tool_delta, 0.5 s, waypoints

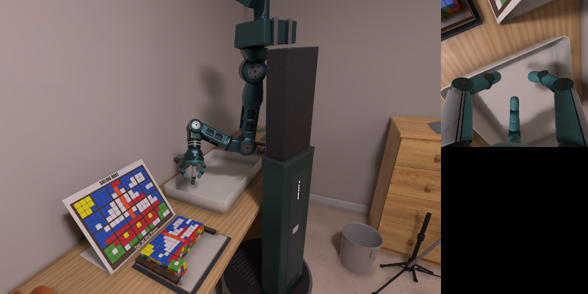R -170 525 927, -17 98 6, -16 -9 98, 56, tips 0 -36 152, 32 18 153, -31 18 152. Base. Camera 1443, -3 38 93, 100 7 0

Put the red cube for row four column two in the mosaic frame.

R482703504457540476501i500500500m500500500 B500500500
